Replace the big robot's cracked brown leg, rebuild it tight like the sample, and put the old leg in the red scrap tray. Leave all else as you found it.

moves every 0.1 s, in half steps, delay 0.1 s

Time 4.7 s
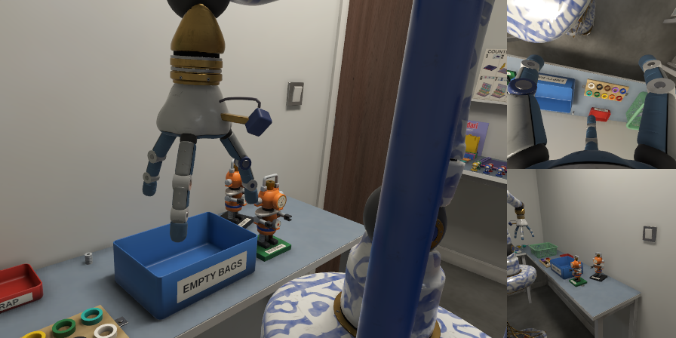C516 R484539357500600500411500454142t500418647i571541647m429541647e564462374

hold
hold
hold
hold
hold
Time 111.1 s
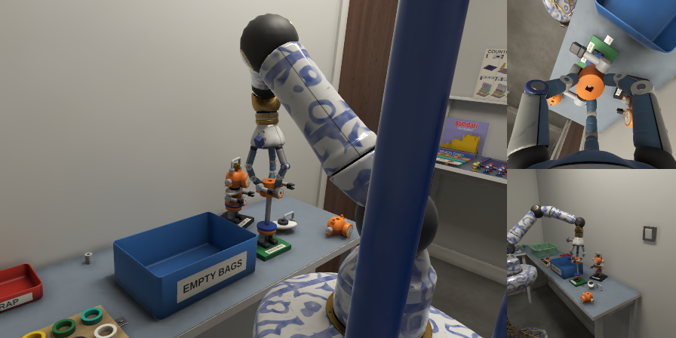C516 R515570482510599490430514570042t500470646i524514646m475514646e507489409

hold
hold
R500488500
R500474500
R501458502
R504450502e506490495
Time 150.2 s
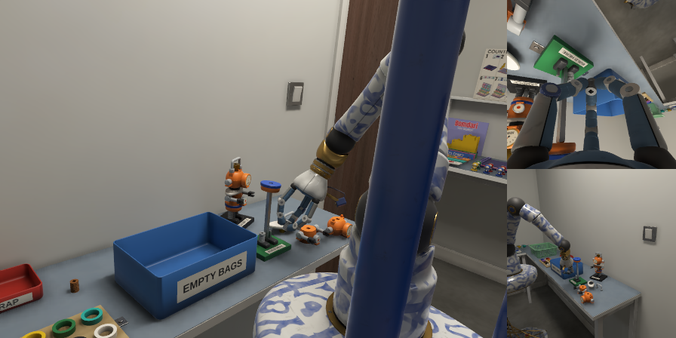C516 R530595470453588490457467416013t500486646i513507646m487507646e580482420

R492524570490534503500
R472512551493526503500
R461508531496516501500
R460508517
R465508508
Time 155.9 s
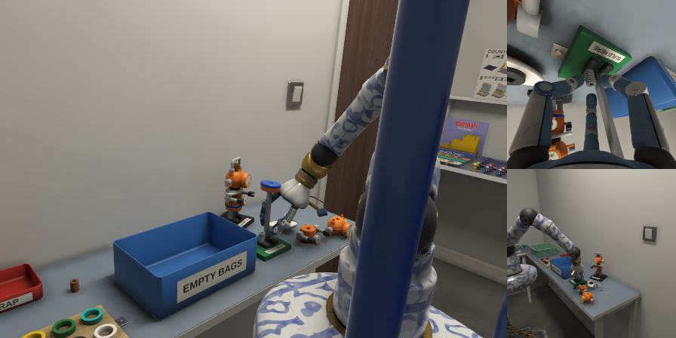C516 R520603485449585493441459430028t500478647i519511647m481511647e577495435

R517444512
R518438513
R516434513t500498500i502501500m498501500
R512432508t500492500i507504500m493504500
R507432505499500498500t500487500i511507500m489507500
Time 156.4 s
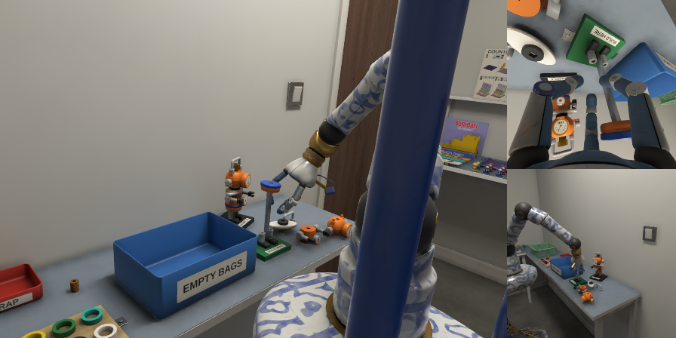C516 R524590488448586494440459431029t500478647i519511647m481511647e577488429

R504436502497508493500t500484500i515509500m485509500
R503442497492518486500t500487500i512507500m488507500
R501446489487530474500
R496448483484542464500
R484454477486552460500
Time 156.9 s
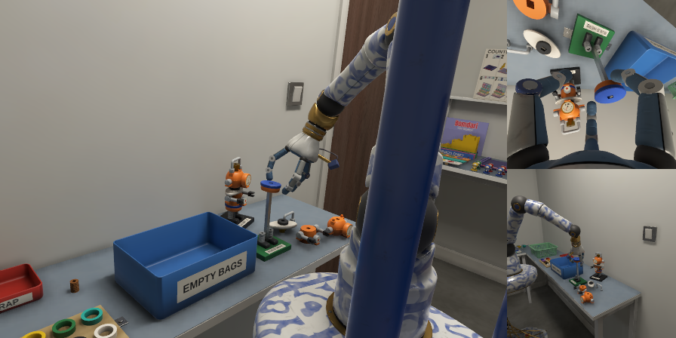C516 R525572487460592496425465444067t500458647i536521647m464521647e570479420

R473462476489558458500
R461476480492558458500
R453486486496554460500
R461494493499542470500
R475498494501528482500
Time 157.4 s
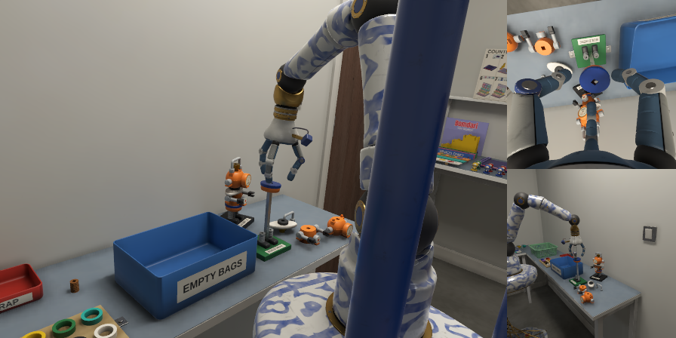C516 R518566482491600499401491487068t500458647i536521647m464521647e552473412

R487500497501514492500
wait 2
R500500500500500500500
hold
R500502500
R502508499
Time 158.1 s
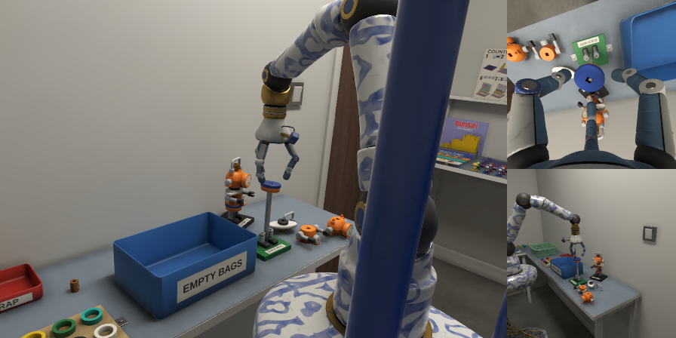C516 R515566481500600500400500500068t500458647i536521647m464521647e548473412

R502516499
R500528500
R500538500
R500540500
R500534500
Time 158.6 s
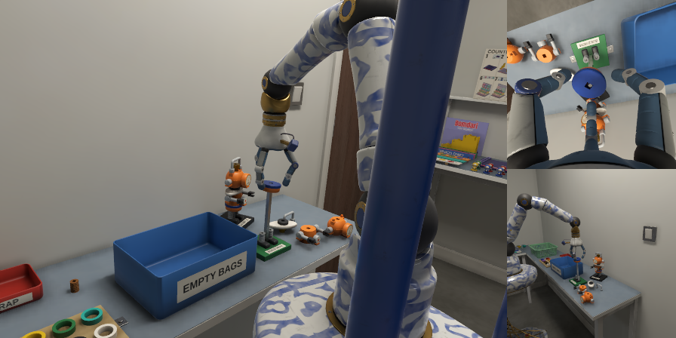C516 R515571481500600500400500500068t500458647i536521647m464521647e548474414

R500526500
R500518500
hold
R500502500
Rt500504500i497498500m503498500
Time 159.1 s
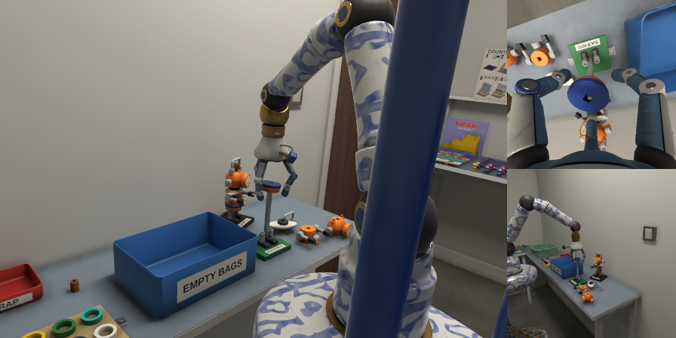C516 R515577481500600500400500500068t500458647i536521647m464521647e547476417

Rt500509500i492495500m508496500
Rt500503500i498499500m502499500
Rt500505498i493496498m507496498
Rt500503500i498499500m502498500
Rt500505500i496497500m504497500
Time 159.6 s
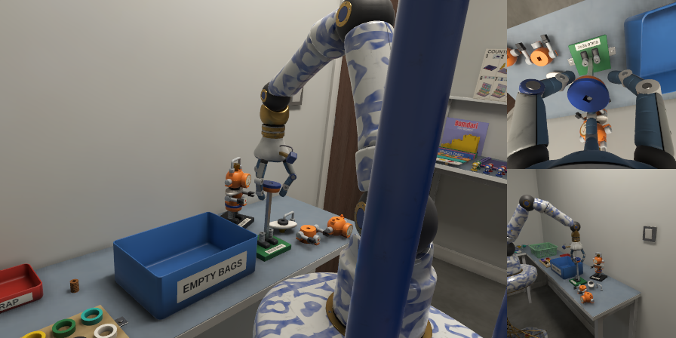C516 R515578481500600500400500500054t500465646i530517646m470518646e547476417

Ri497498501m503498501
Rt500501499i498499499m502499499
Rt500504498i495497498m505497498
Ri495497498m505497498
Rt500505499i494497499m506497499
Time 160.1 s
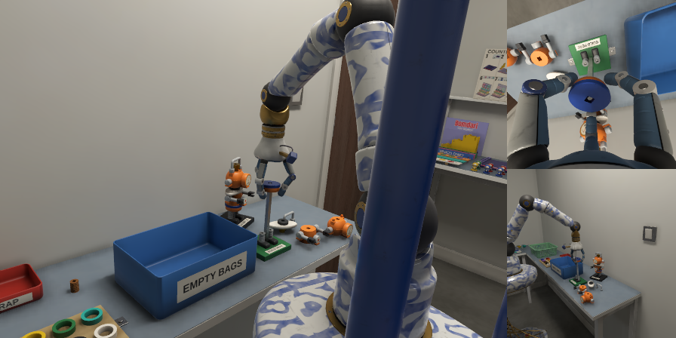C516 R515578481500600500400500500044t500469646i525514645m474515645e547476417

Rt500504500i496498499
Rt500504500
Rt500504499i497498499m503497499
Rt500503499i498499500
Rt500502500i499500501m500499500
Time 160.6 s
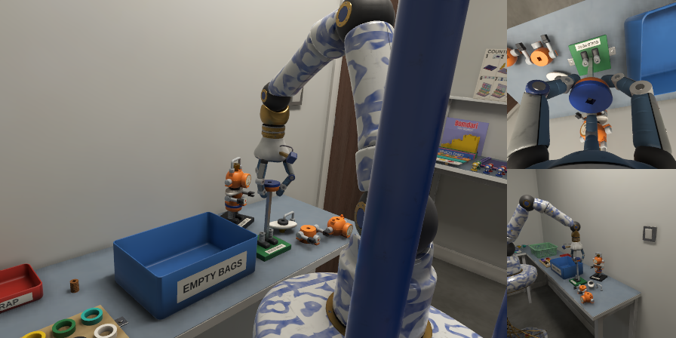C516 R515578481500600500400500500034t500473645i521512644m479512645e547476417

Ri501501501
Rt500500501i502501501m498501501
R500494500
R500490500500506500500i502501501
R500492500500522500500
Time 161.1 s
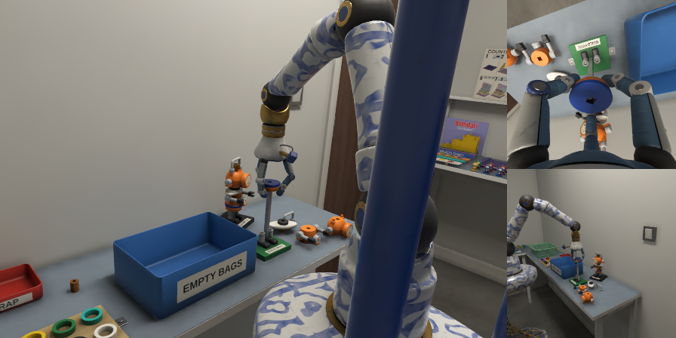C516 R515577481500600500400500500037t500472646i522513646m478513646e547476417

R499496498500538500500m499501500
R499500498500548500500m500500501
R500500500500550500500
R500500500500552500500m501500500
R500498500500552500500
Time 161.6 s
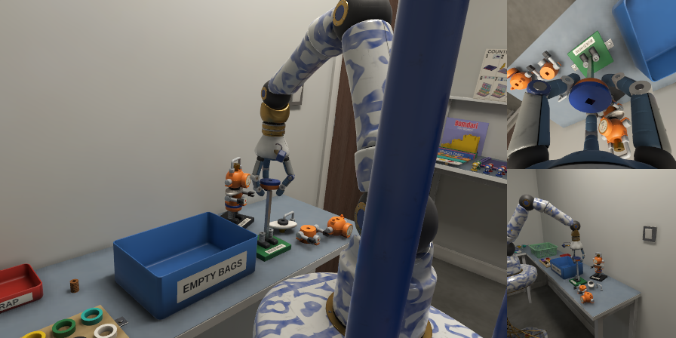C516 R515576481500600500407500537038t500472647i523513646m477513647e545475415

R500498500500552500500
R500500500500548500500
R500506500500534500500
R500512500500518500500
R500516500
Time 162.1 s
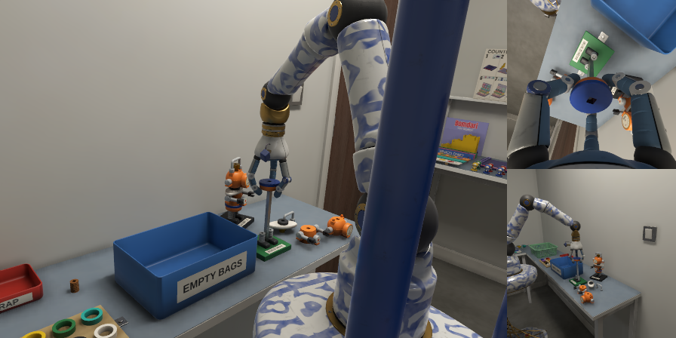C516 R515577481500600500428500570038t500472647i523513646m477513646e543475415

R500516500
R500516500
R500516500t500501500
R502516499
R503518495503500503500
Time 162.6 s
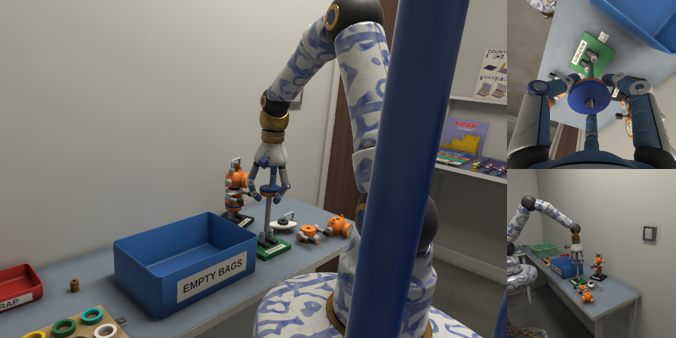C516 R515582481500600500429500571038t500472647i523513646m477513646e542476417

R508522491508500507500t500497500i503502500m497502500
R513524487512500511500t500497500
R515524483514500514500m496502500
R517524483514500514500
R516526482514500514500
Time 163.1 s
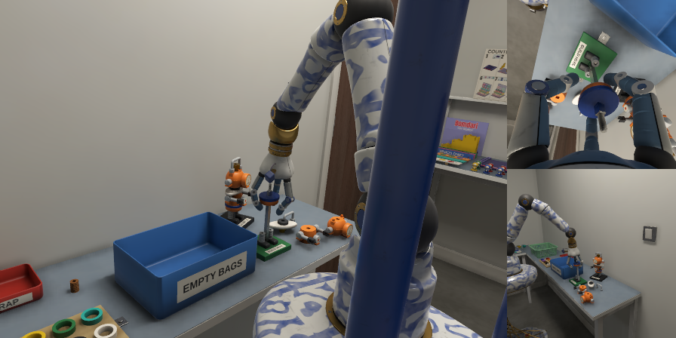C516 R518588478491599509430488570044t500470647i525515646m474516646e546475414

R515528483513500513500m500500501
R513530487512500511500
R508534491509500508500m501499500
R503542495
R500548497m502499499
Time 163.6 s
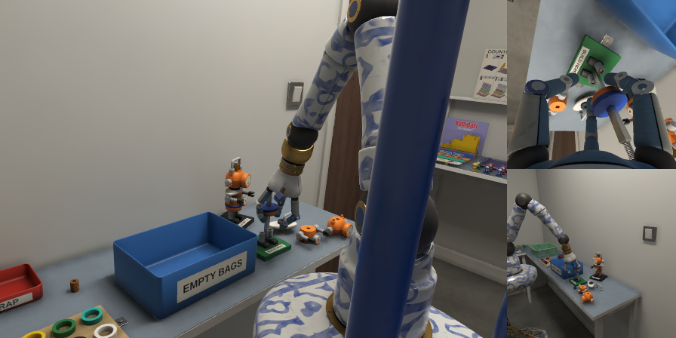C516 R521596476482597519432474568045t500470647i526515646m473516647e551474414

R500548500
R502542499
R502532499m502500500
R499522498
R499516498
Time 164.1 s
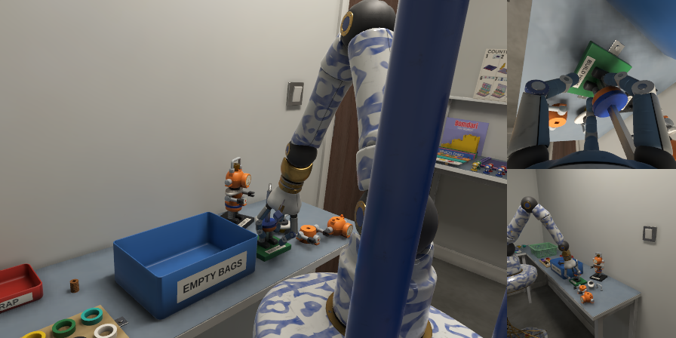C516 R521606476482597518432474568044t500470647i526515646m473515646e551479421

R500514500t500497500i503501500m499501500
Rt500491500i508504500m493505500
R500502500t500486500i512507500m486509500
Rt500487500i512507500
R500500500t500492500m492505500
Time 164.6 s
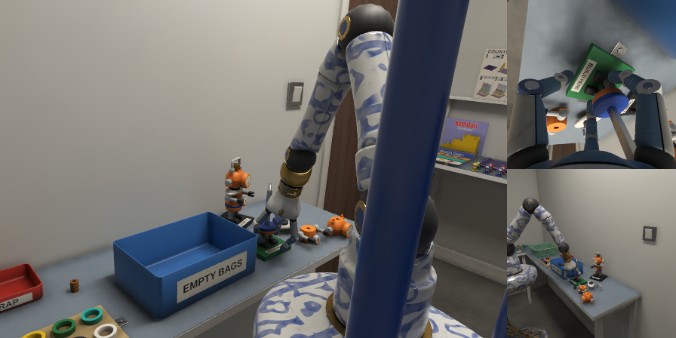C516 R521609475482597519432474568064t500459647i534520646m465520647e550480423

Rm497501500
Rm499500500
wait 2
R502488499
R505474496
R508458494
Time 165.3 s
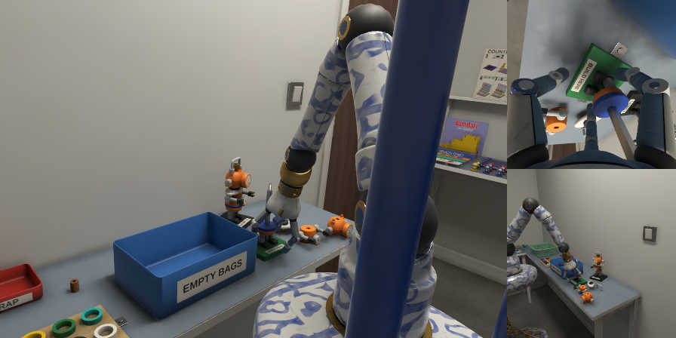C516 R521609476482597519432474568076t500454647i540523646m460523647e550480423

R512446493497500500500t500503500i498499500m503499500
R530446499492500493500t500505500i496498500m504497500
R550456508487500487500t500505500m504497500
R567474526483500483500t500505500i496498500m504497500
R576490544479500481500t500502500i498499500
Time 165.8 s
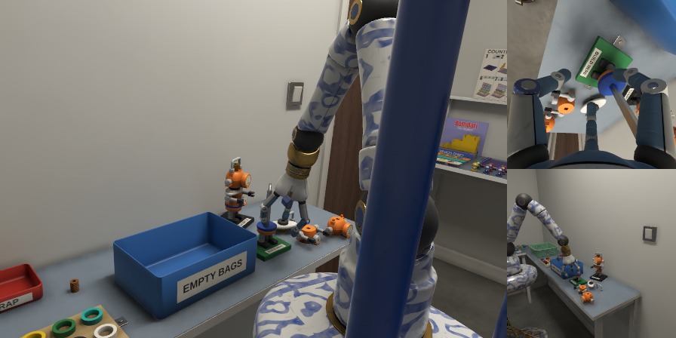C516 R527596475486598514431480569069t500458647i537522646m463521647e552474415

R571510566478500479500t500506499i493496499m507496498
R558522582480500478500t500501500i499500500m502500500
R539528584481500479500i499499500m500501500
R526526574483500483500
R516520554490500488500
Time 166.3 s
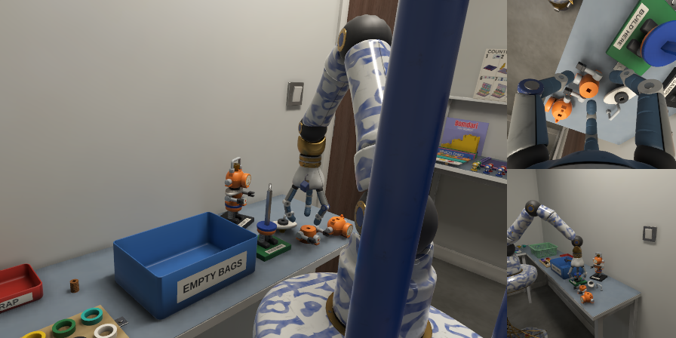C516 R544599491503600495429506570060t500462647i533520646m468519646e551486430

R509514534497500493500
R504506515499500496500
hold
R498500501
hold
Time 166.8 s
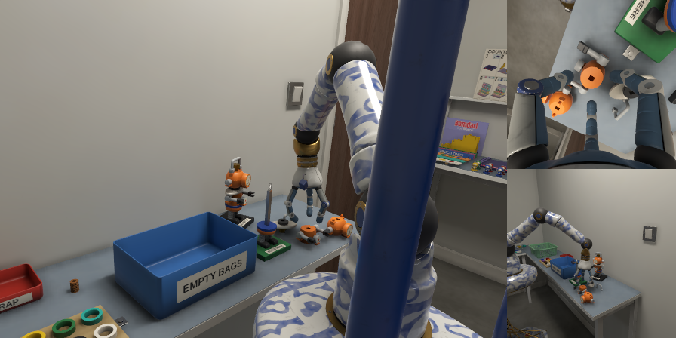C516 R546602499510599490430514570061t500461647i534519646m467520647e549495438

R500502500
R501510502
R503522503
R503534503
R503540500t500503500i498499500m502498500
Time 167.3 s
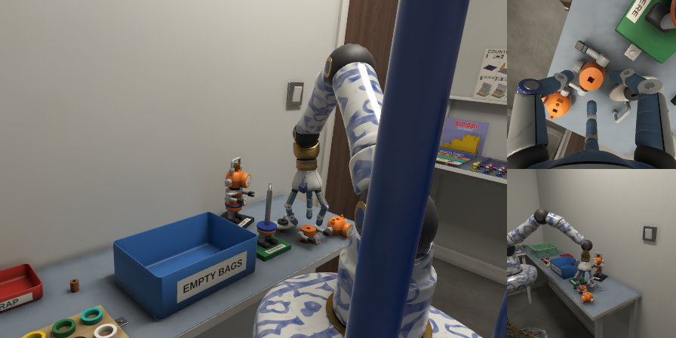C516 R547605500510599490430514570061t500461647i534519646m467520647e549496439

R502534499t500505500i496498500m504497500
R500522500t500505500
R500512500i496498500m504498500
Rt500503499m503498499
Rt500506498i493496498m507496498
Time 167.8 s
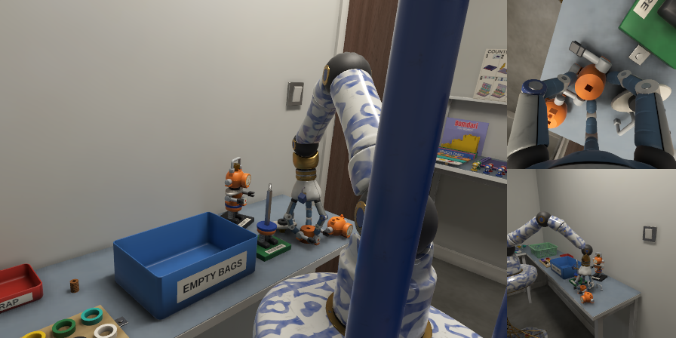C516 R547612500510599490430514570051t500467647i529517646m471517646e549500442

Rt500507498i493496498m507496498
Rt500508498i491495497m509495497
Rt500507498m508495497
hold
Ri492495497
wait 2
R500496500t500508498i490494497m510494497
R500494500t500509497i490493496
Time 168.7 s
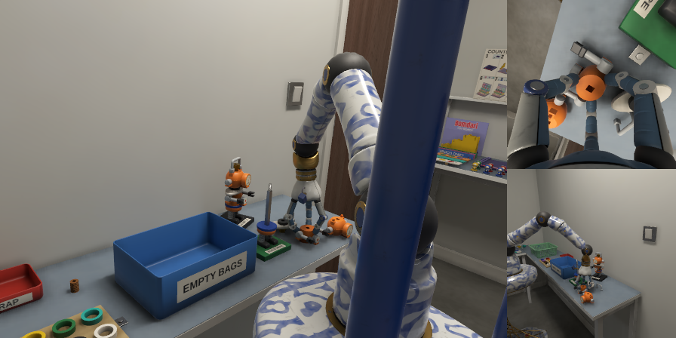C516 R547612500510599490430514570043t500470646i526515645m475514645e549500442

R500488500m511494496
R499482498
R495466497
R489450493m510494496
R480428485
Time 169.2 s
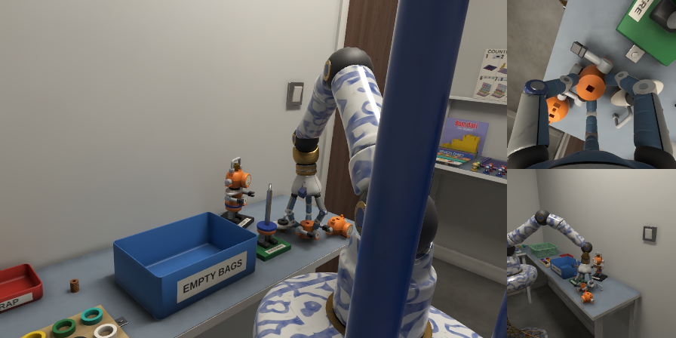C516 R546606499510599490430514570043t500471646i526515645m475514645e549498440

R471412477
R465402472
R462402472
R459402471
R456402471
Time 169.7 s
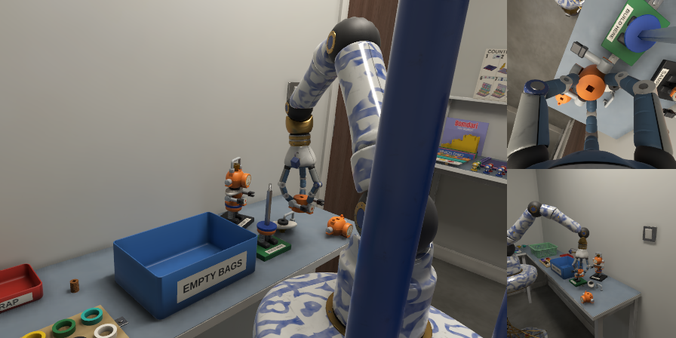C516 R538583493510599491430514570043t500471646i526515645m475514645e547485429

R452404469
R446412469
R435428470
R427448474
R436478477
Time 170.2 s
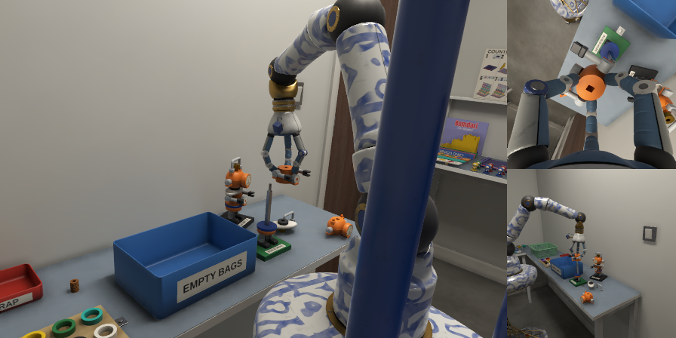C516 R523561485510599490430514570043t500471646i526515645m475514645e543477417

R451504483
R472516491
R489518496
R499510498
hold
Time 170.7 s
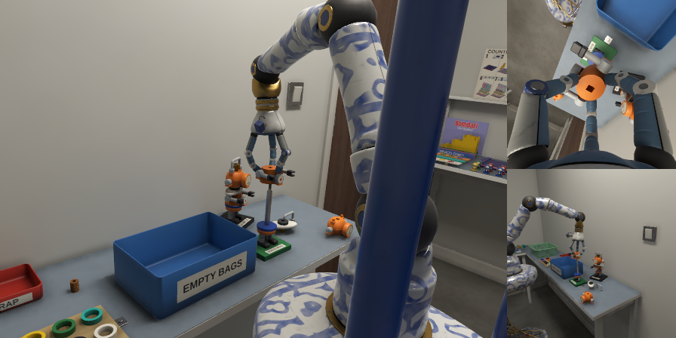C516 R515562481510599490430514570043t500471646i526515645m475514645e540477416

hold
R503502500
R504504499500496500500
R504506499
R502506499
R500506500
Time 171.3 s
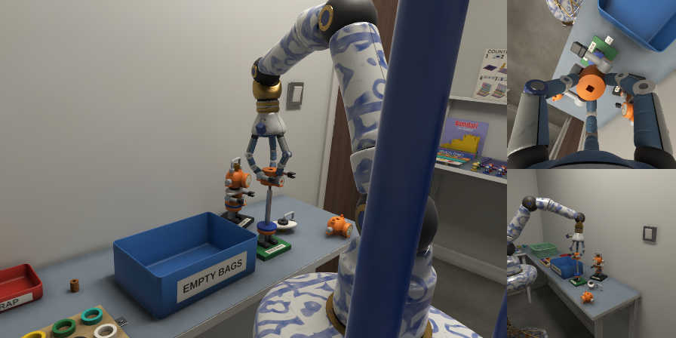C516 R515563481510599490429514569043t500471646i526515645m475514645e540477416

R500506500
hold
hold
hold
R500506500
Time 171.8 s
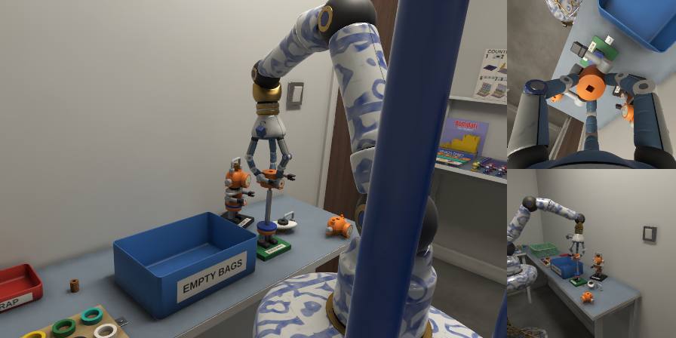C516 R515564481510599490429514568043t500471646i526515645m475514645e540477417

R500514500
R500518500
R500518500
R502516499
R500520500
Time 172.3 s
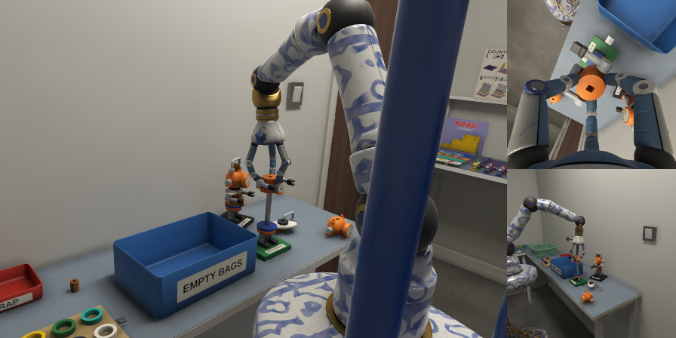C516 R515568481510599490429514568043t500471646i526515645m475514645e539478418

R500534500
R500552500
R500562500
R500566500
R500566500
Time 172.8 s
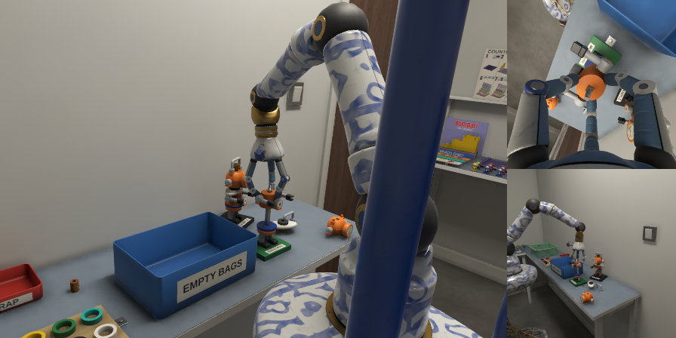C516 R515579482510599490429515569042t500471646i526515645m475514645e538481421

R500562500
R500544500
R500524500
R500514500
R499510498t500507498i493495498m508495497
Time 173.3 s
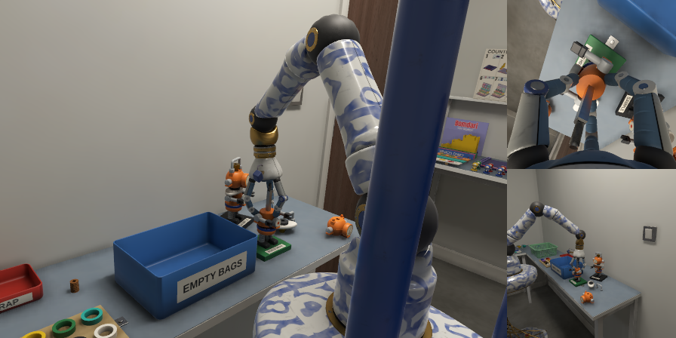C516 R515593482510599490429514569042t500471646i526515645m475514645e536485426

R500506500t500502499i498498499m503498499
Rt500499500i501500500m500501500
Rt500499500i501501500m499501500
Rt500499500i501501500m498501500
Rt500498500i502502500m498501500
Rt500494500i505503500m494504500
